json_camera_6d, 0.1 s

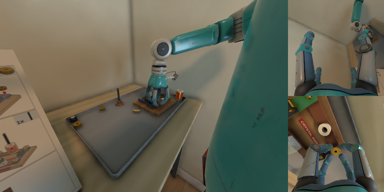R 58 26 436, -1 91 41, -36 38 -85, 26, tips 0 -20 122, 20 0 122, 0 20 122, -19 0 122. L -193 -186 11, 38 -31 87, 88 42 -23, 126, tips 0 73 123, 73 0 123, 0 -73 123, -73 0 123. Base. Head -51 24. Camera 259, 0 -91 -41
{"right": {"position": [0.058, 0.026, 0.436], "rotation": [0.932, 0.154, -0.329, -0.364, 0.381, -0.850], "gripper": 0.026, "thumb": [0.000, -0.020, 0.122], "index": [0.020, 0.000, 0.122], "middle": [0.000, 0.020, 0.122], "ring": [-0.019, 0.000, 0.122]}, "left": {"position": [-0.193, -0.186, 0.011], "rotation": [0.299, -0.850, -0.433, 0.876, 0.425, -0.230], "gripper": 0.126, "thumb": [0.000, 0.073, 0.123], "index": [0.073, 0.000, 0.123], "middle": [0.000, -0.073, 0.123], "ring": [-0.073, 0.000, 0.123]}, "base": [0.000, 0.000, 0.000], "head": [-0.898, 0.418]}

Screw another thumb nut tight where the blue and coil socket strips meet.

{"right": {"position": [0.059, 0.026, 0.437], "rotation": [1.000, 0.007, -0.025, -0.026, 0.401, -0.916], "gripper": 0.027, "thumb": [0.000, -0.020, 0.122], "index": [0.019, 0.000, 0.122], "middle": [0.000, 0.021, 0.122], "ring": [-0.019, 0.000, 0.122]}, "left": {"position": [-0.192, -0.186, 0.011], "rotation": [0.300, -0.850, -0.433, 0.875, 0.426, -0.229], "gripper": 0.126, "thumb": [0.000, 0.073, 0.123], "index": [0.073, 0.000, 0.123], "middle": [0.000, -0.073, 0.123], "ring": [-0.073, 0.000, 0.123]}, "base": [0.000, 0.000, 0.000], "head": [-0.896, 0.416]}
